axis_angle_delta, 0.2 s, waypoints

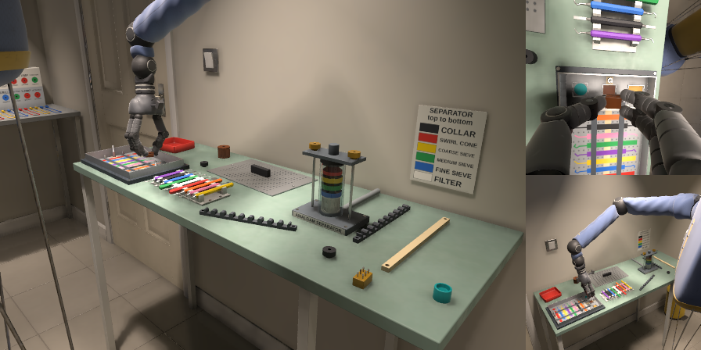R 725 -118 928, -18 -3 -98, -79 61 13, 22, tips 0 -23 176, 15 21 178, -15 21 178. Base. Camera -481 -652 1267, 94 12 -32, 13 -99 0

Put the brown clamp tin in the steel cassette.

position: 0.0 -0.1 -0.3; rotation: 0.38 -0.58 -0.73 0.2; gripper: 0.7; thumb: 0.0 1.0 -0.4; index: 0.0 -1.0 -0.3; middle: 0.0 -0.8 -0.2
base: 0.0 0.0 0.0
